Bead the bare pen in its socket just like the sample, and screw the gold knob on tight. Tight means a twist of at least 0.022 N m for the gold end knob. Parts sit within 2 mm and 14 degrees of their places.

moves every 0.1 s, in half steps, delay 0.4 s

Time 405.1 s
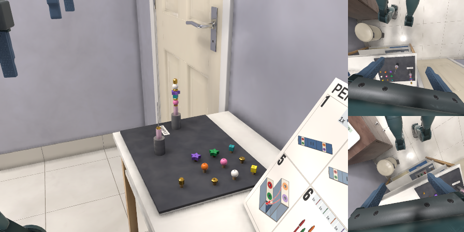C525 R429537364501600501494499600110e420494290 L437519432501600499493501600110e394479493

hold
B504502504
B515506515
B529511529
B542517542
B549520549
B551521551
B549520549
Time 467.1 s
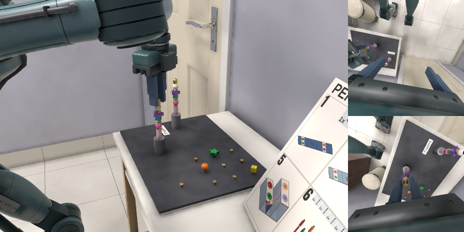C525 R486570426500600500546500589021e483508352 L455520474501600500468501595110e399479523

R500502500500398500500
R500500500500398500500
R500500500499422502500
R500500500500462500500
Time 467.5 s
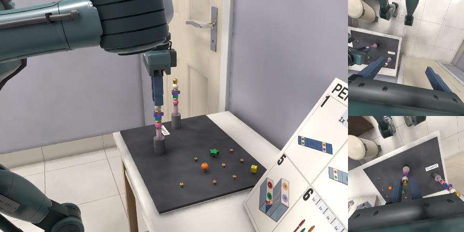C525 R486570426500600500480500598021e484511351 L455519474501600500468501595110e399479523

R500500500500490500500
hold
hold
R500500500500516500488
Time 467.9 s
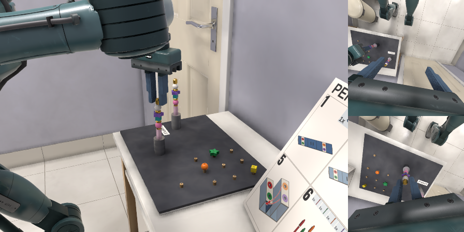C525 R487570426500600500416500554021e484512352 L455519474501600500468501595110e399479523

R500500500500536500500
R500500500500568500500
R500500500500594500500
R500500500501606498500e498486504
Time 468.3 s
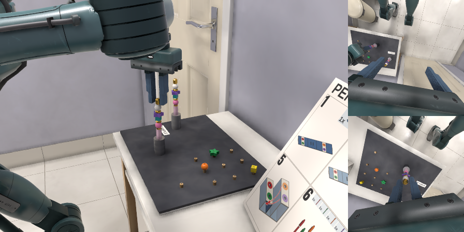C525 R487570426500600500413500550021e484512352 L455519474501600500468501595110e399479523

R500500500499610497500
R500500500500610500500
R500500500500608500500
R501500498500610500500
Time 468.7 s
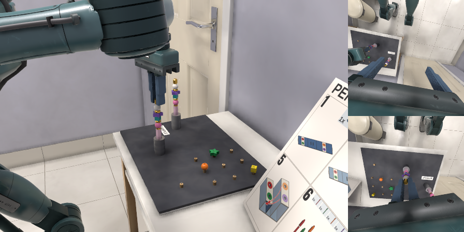C525 R487570426499600500446500584012e484511351 L455519474501600500468501595110e399479523

R500500500501610498500e497486501
R500500500499608497500
R500500500498608499500
R501500498500608500500
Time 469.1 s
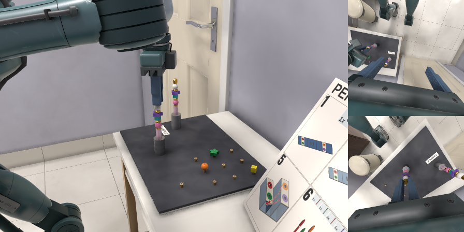C525 R486570426500600500525500597012e483509352 L455519474501600500468501595110e399479523

R500500500501610498500e497486501
R500500500501610498500
R500500500501608498500
R500500500500608500500
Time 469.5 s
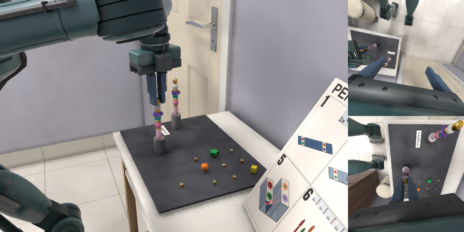C525 R486570426500600500583500556012e483507352 L455519474501600500468501595110e399479523

R500500500498610499500e496484503
R500500500498610499500
R500500500499610497500
R500500500499608497500
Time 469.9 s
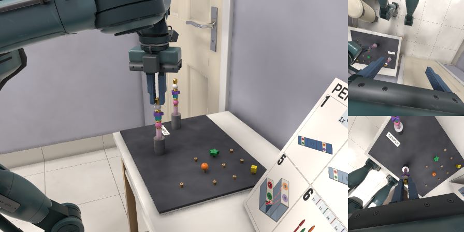C525 R486570426500600500595500468012e482504352 L455519474501600500468501595110e399479523

R500500500500608500500e495480506
R500500500500610500500
R500500500499610497500
R500502500498608499500
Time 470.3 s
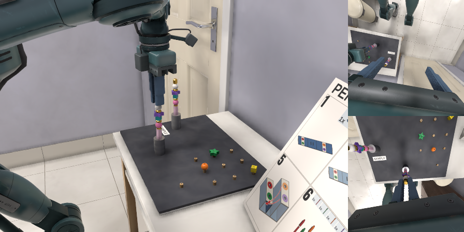C525 R486570426500600500540500408012e482501353 L455519475501600500468501595110e399479523

R502502501500608500500
R503500499501610498500
R501500498499602497500
R500500500500562500500e495484506
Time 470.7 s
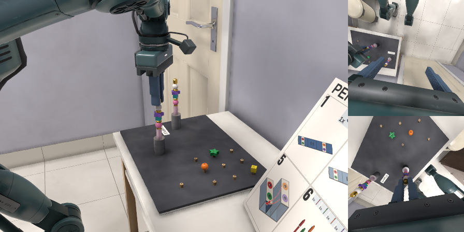C525 R486570426500600500459500409012e481497354 L455519474501600500468501595110e399479523

R500500500500522500500
hold
hold
R500500500500490500510
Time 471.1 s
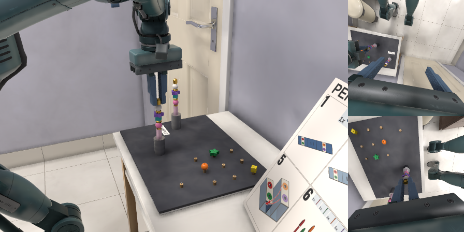C525 R486570426500600500406500466012e480494355 L455519474501600500468501595110e399479523

R500500500500474500508
R500500500500440500500
R500502500499408502500
R500502500499392502500
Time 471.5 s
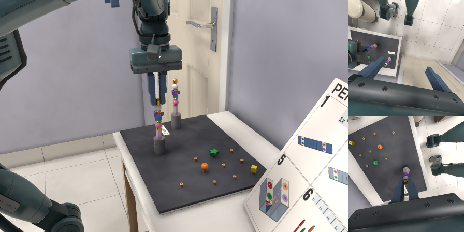C525 R486570426500600500403500475012e479493355 L455519474501600500468501595110e399479523

R499500502502390501500
R498498499502390501500
R500500500500390500500
R500500500500390500500
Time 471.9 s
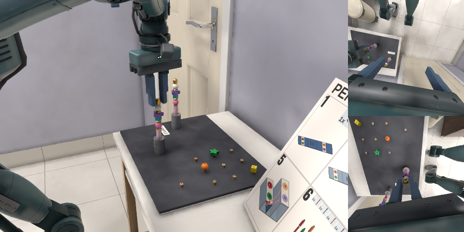C525 R486570426500600500422500437020e480496355 L455519474501600500468501595110e399479523

R500500500500392500500e503510499
R500500500499390502500
R500500500499390502500
R500502500502390501500
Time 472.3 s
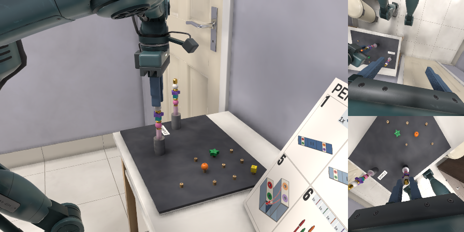C525 R486570426500600500484500401020e481500353 L455519474501600500468501595110e399479523

R500500500502390501500
R500500500500390500500e501506498
R500500500500390500500
R500500500499390502500
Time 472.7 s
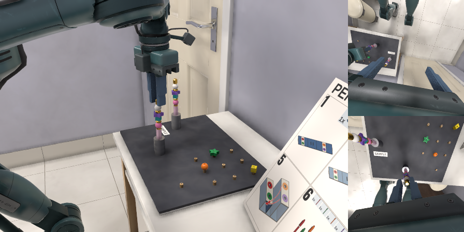C525 R486570426500600499570500429020e482503353 L455519475501600500468501595110e399479523

R500500500499390502500
R502500501502390501500
R502500501502390501500
R500500500500390500500e501504503
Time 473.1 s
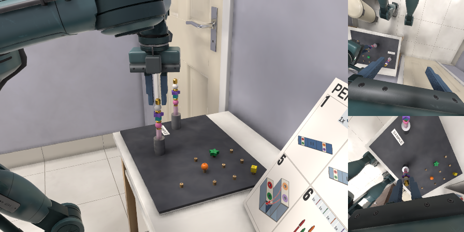C525 R486570426501600500600499504020e483505352 L455520475501600500468501595110e399479523

R499500502500390500500
R499500502499390502500
R500500500499390502500
R500500500500390500500
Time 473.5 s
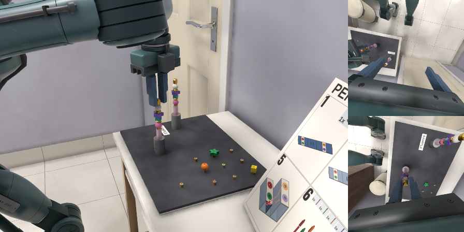C525 R487570426500600501572499570020e483509351 L455519475501600500468501595110e399479523

R500500500500390500500
R500500500499390502500e500502500
R500500500499398502500
R499500502500436500500
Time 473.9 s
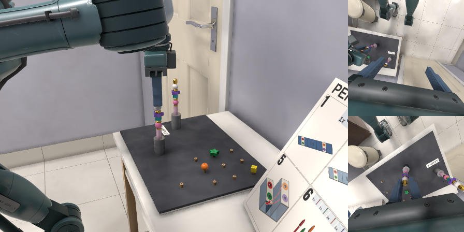C525 R486570426500600500497500600020e483510352 L455519474501600500468501595110e399479523

R500500500500478500500
hold
R500500500
R500500500500502500487
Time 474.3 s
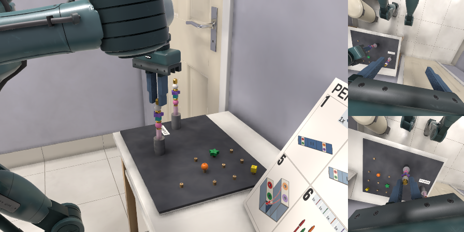C525 R487570426500600500419500558020e484512352 L455520475501600500468501595110e399479523

R500500500500516500500
R500500500500534500500
R500500500500562500500
R500500500501586498500
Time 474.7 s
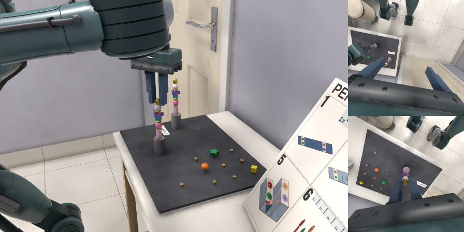C525 R487570426500600500413500550020e484512352 L455519474501600500468501595110e399479523

R500500500501596498500
R500500500500598500500e498486499
R500500500500598500500
R500500500501594498500
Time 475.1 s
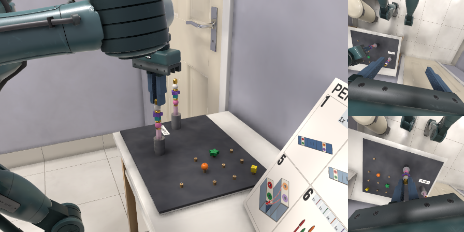C525 R486570426500600500430500571012e484512352 L455519474501600500468501595110e399479523

R500500500501570498500
R501500498500546500500
R501500498500534500500
R500500500500532500500
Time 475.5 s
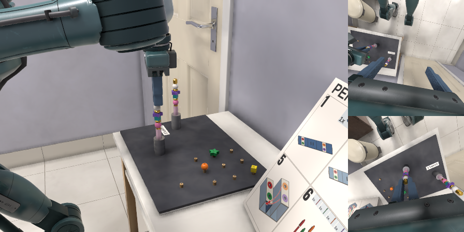C525 R487570426500600500486500599012e483509352 L455519474501600500468501595110e399479523

R500500500500532500500
R500500500500536500500
R500500500500560500500
R500500500498584499500e498488504
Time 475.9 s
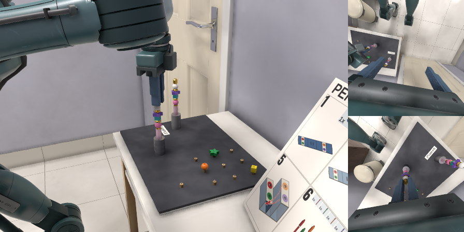C525 R487570426500600500536500593012e483509351 L455519474501600500468501595110e399479523

R500500500499594497500
R500500500501598498500
R500500500501598498500
R500500500500598500500e497486501
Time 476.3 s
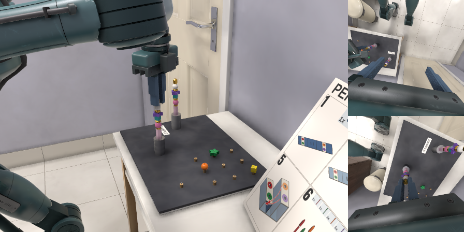C525 R486570426500600500565500576012e483509351 L455519474501600500468501595110e399479523

R500500500500598500500
R500500500498594499500
R500500500499578497500
R500500500501562498500
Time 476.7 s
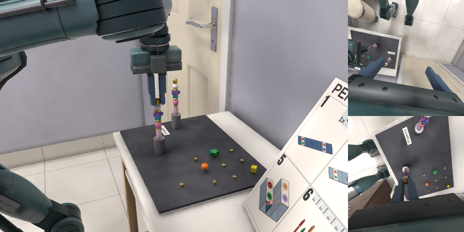C525 R486570426500600500599500513012e483506352 L455519474501600500468501595110e399479523

R500500500500554500500
R500500500500552500500
R500500500498552499500e496486503
R500500500498550499500
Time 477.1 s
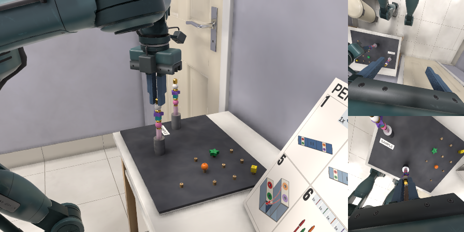C525 R486570426500600500588500453012e482504352 L455519474501600500468501595110e399479523

R502500501500538500500
R503500499500524500500
R501500498500518500500
R500500500501518498500
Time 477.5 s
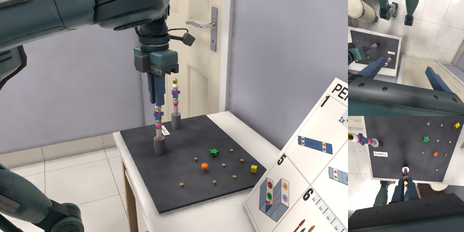C525 R486570426500600500558500418012e482502353 L455520474501600500468501595110e399479523

R500500500499518497500
R500500500498518499500
R502500501500518500500
R503500499500516500500
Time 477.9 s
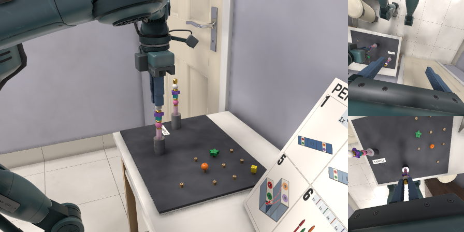C525 R486570426499600500538500408012e482502353 L455519474501600500468501595110e399479523

R501500498500516500500
R500500500500518500500
R500500500498518499500
R500500500500496500500
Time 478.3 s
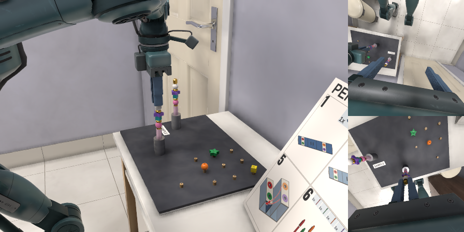C525 R486570426500600500527500404011e482501353 L455519475501600500468501595110e399479523

hold
hold
hold
hold
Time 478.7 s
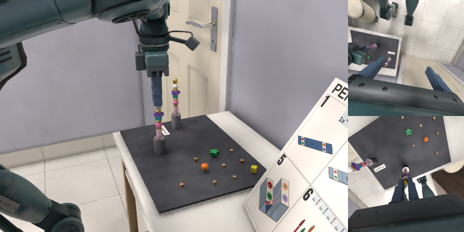C525 R486570426500600500513500401011e481501353 L455519474501600500468501595110e399479523

R500500500500500500524
hold
hold
hold
hold
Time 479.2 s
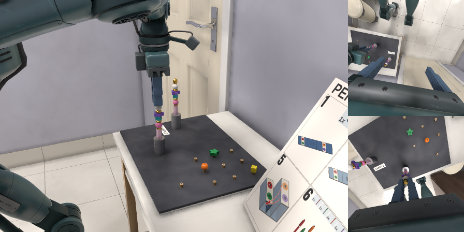C525 R486570426500600500518500402011e482501353 L455519474501600500468501595110e399479523

hold
R500494500
R500476500
R500454500
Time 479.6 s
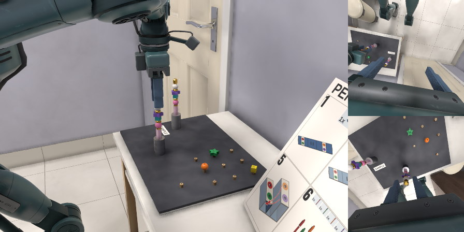C525 R486570426500600500518500402035e482501353 L455519474501600500468501595110e399479523

R502436501
R502430501
R500440500
R500458500
R500480500
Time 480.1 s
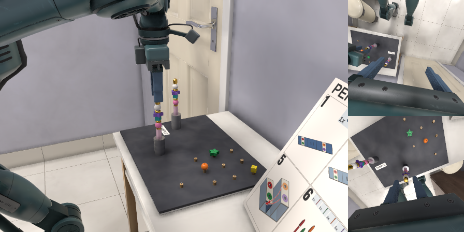C525 R486567426500600500518500402035e481499352 L455519474501600500468501595110e399479523

hold
hold
hold
hold
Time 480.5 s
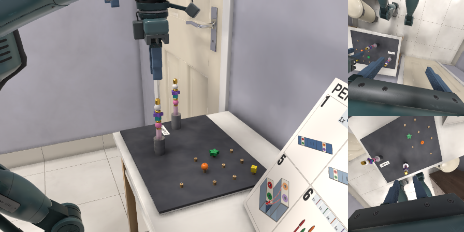C525 R486553426500600501518501402035e479493351 L455519474501600500468501595110e399479523

hold
hold
hold
hold
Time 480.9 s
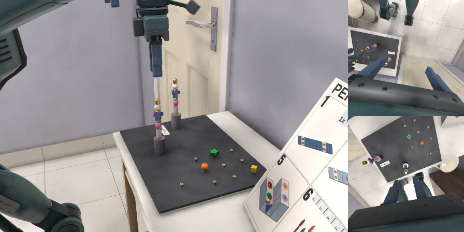C525 R486552426500600500518500402035e479493352 L455519474501600500468501595110e399479523

hold
hold
hold
hold
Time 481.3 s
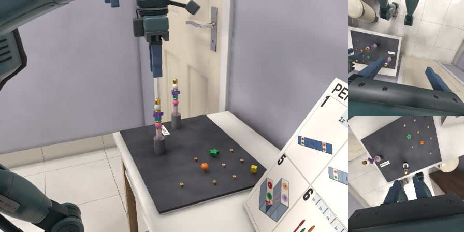C525 R486552426500600500518500402035e479493352 L455519474501600500468501595110e399479523

done
